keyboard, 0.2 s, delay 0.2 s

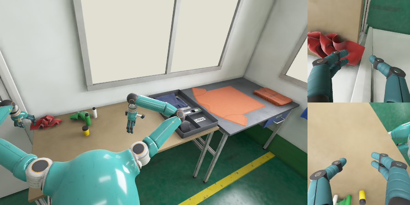R -84 775 838, 0 100 -1, -19 -1 -98, 59, tips 0 -39 145, 12 37 147, -12 38 147. L -853 872 911, 3 95 32, -83 20 -52, 50, tips 0 34 145, 12 -33 147, -12 -33 147. Base. Camera 1727, 5 55 83, 100 -8 0

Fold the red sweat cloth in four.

L> a1 f9 i1 l1
